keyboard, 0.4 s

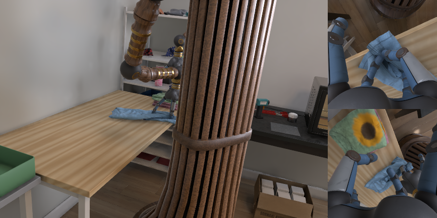R 121 443 1936, 0 100 0, -9 0 -100, 43, tips 0 -31 179, 144 0 159, 0 32 179, -146 0 157. L 103 617 1726, -8 99 -10, -1 -10 -99, 0, tips 0 11 177, 115 0 177, 0 -8 176, -115 0 177. Base. Camera 1427, 3 32 95, 100 -9 0

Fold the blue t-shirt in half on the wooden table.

L> d9 s3
